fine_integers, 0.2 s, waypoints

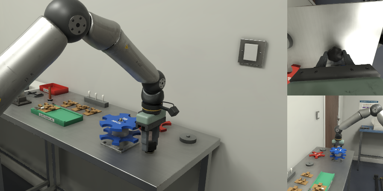R 609 -113 27, 0 0 -100, -100 -3 0, 48. Base. Camera -113 -629 465, 76 58 -29, 62 -79 4
60854,-11268,2661,22575,-21833,-28,4794,0,0,0

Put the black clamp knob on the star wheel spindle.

60858,-11271,2672,22576,-21834,-25,820,2,19,0
